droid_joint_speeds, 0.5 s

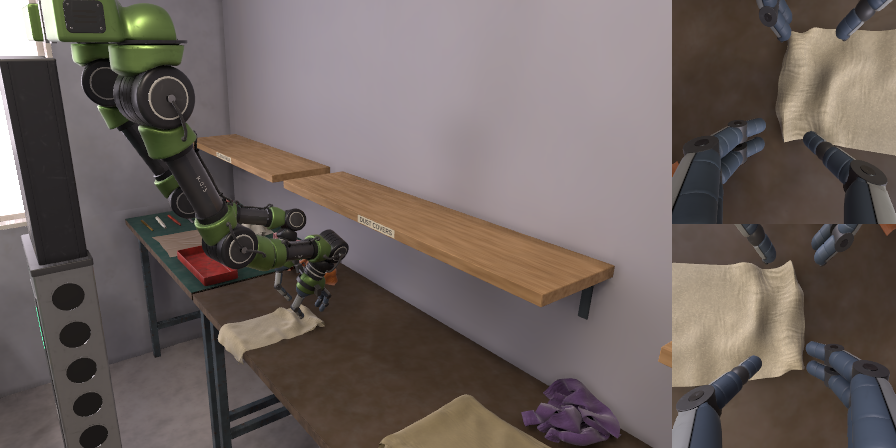R joints -11 17 63 19 -107 4, 521 -64 838, 17 31 -94, 98 1 18, 48, tips 0 -33 146, 12 32 147, -12 32 146. L joints -10 22 56 20 -105 2, 543 61 837, 17 -33 -93, -98 0 -18, 41, tips 0 30 146, 12 -28 146, -12 -28 146. Torso joints 762. Base. Camera -201 -1285 1607, 52 79 -33, 83 -55 0

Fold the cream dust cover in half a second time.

[0.06, -0.24, 0.38, -0.29, 0.20, -0.57, 0.85, 0.000, 0.025, -0.004, 0.000, -0.022, -0.002, 0.000, -0.023, -0.002, -0.09, -0.51, 0.78, -0.07, 0.05, 0.12, 0.68, 0.000, 0.000, 0.000, 0.000, 0.000, 0.000, 0.000, 0.000, 0.000, 0.000, 0.000, 0.000, 0.000]
